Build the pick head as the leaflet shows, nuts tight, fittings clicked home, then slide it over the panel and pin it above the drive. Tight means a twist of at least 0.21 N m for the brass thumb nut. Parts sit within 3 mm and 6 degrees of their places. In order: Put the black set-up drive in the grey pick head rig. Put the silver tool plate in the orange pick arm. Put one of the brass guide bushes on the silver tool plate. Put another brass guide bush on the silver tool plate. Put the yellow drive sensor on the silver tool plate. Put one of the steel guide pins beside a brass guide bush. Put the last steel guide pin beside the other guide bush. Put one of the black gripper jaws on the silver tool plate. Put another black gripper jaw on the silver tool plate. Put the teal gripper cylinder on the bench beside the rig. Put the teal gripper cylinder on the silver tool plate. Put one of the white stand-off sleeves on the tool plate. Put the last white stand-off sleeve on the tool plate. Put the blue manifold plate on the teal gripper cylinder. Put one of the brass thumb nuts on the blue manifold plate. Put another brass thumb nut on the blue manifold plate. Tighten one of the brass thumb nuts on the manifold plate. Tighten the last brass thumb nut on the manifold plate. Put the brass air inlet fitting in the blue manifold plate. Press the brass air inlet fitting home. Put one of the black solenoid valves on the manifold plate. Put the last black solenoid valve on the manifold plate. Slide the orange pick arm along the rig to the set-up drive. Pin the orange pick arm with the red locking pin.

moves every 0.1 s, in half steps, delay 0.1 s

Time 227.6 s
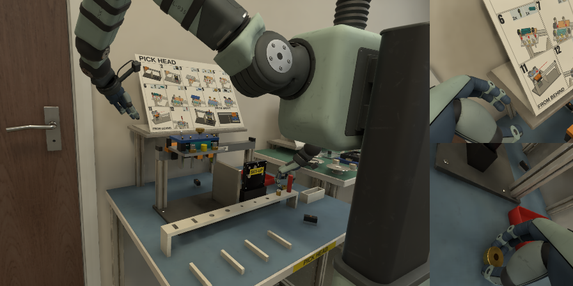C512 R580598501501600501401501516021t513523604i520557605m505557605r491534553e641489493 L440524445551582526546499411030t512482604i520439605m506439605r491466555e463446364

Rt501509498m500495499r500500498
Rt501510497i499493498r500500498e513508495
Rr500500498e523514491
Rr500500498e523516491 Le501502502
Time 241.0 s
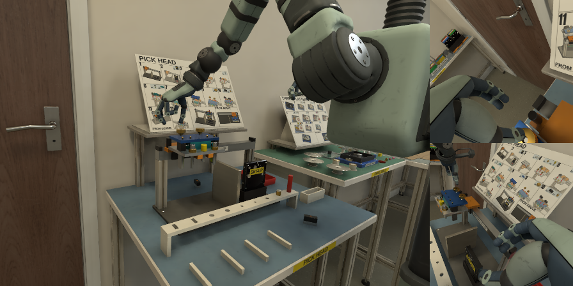C512 R578502476478582447409501541035t512515604i520563605m505564605r491534555e681470479 L472525433496599517591497540038t512486605i519435605m506435605r491466555e529428398

L526502505485446490500
L521504504486452492500
L513506502489460493500
L507506500492472493500
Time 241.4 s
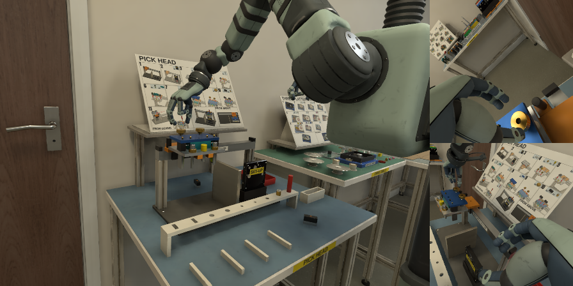C512 R578502476478582447409501541035t512515604i520563605m505564605r491534555e681470479 L477526435498600503567499574038t512486605i519435605m506435605r491466555e532436410

L503506498495482496500
L501504497497490499500
L500500496
hold
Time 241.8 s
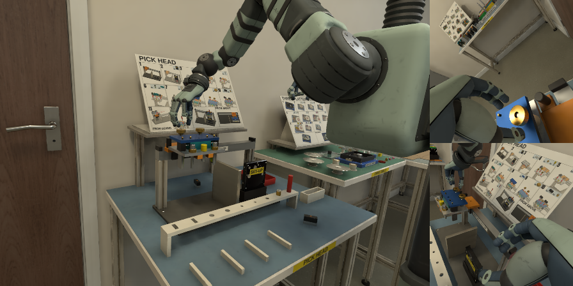C512 R578502476478582447409501541035t512515604i520563605m505564605r491534555e681470479 L478527435500600499557500582038t512486605i519435605m506435605r491466555e531439413

hold
hold
hold
L497500495
L494500494
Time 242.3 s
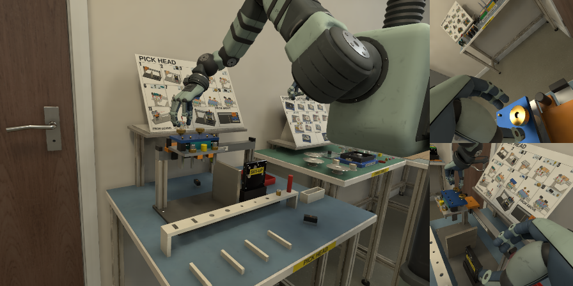C512 R578502476478582447409501541035t512515604i520563605m505564605r491534555e681470479 L478527435500600499557501582038t512486605i519435605m506435605r491466555e531439413

hold
L498500497
hold
hold
L498514497
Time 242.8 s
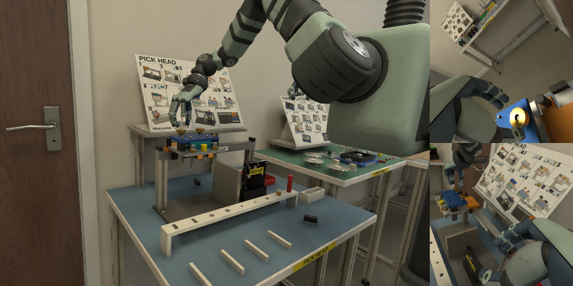C512 R578502476478582447409501541035t512515604i520563605m505564605r491534555e681470479 L477527434500600499557501582038t512486605i519435605m506435605r491466555e531439413

L497526495501502497500
L497528495
L498522497
L500512496
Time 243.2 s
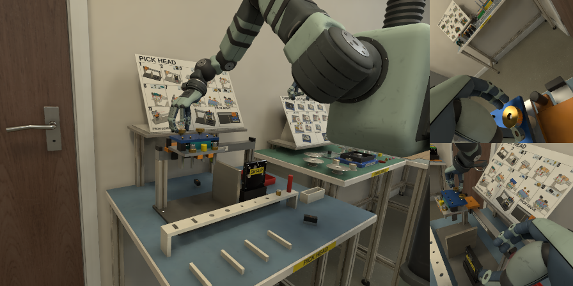C512 R578502476478582447409501541035t512515604i520563605m505564605r491534555e681470479 L477532434501600499558500581038t512486605i519435605m506435605r491466555e529440413

hold
hold
hold
L501500497t500496500i500502500m500502500
Lt500493500i500505500m500505500
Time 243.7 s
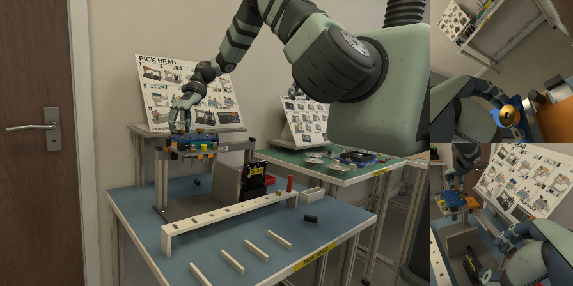C512 R578502476478582447409501541035t512515604i520563605m505564605r491534555e681470479 L477533434501600499558500581038t512486605i519435605m506435605r491466555e528441414

L502500499i500508500m500509500
L501498497500502500500t500494500i500505500m500505500
L501498497500520500500t500495500i500505500m500505500
L498500497500542500500t500497499i500501500m500501500
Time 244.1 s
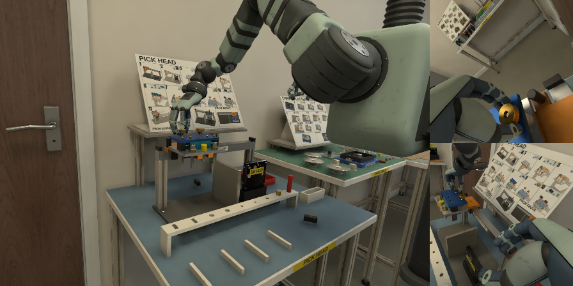C512 R578502476478582447409501541035t512515604i520563605m505564605r491534555e681470479 L477533434501600499559500580024t512480605i519442605m506442605r491466555e529440413

L498500497500572500500t501492498i500503499m500503499r500500499
L498498497503596501500t501488496i500504498m499504498r500500497
L500498496503608501500
L497498495502610499500t500487497i499506499m500506498
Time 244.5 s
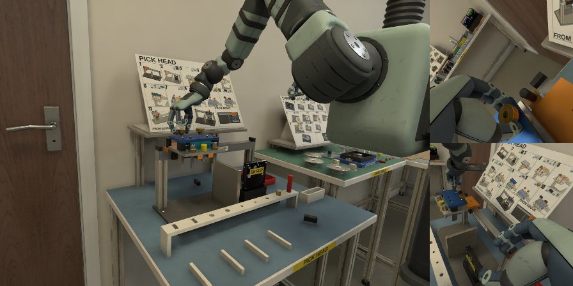C512 R578502476478582447409501541035t512515604i520563605m505564605r491534555e681470479 L477533435501600499593499536021t513477604i520443605m505444605r491466553e532432406

L495498496502610499500t500486496i499507499m500506498r500500498
L495500496502610499500t499485496i499508499m500507498r500500498
L498500497502608499500t499483495i499508498r500500498
L498500497502608499500r500499498e425496414
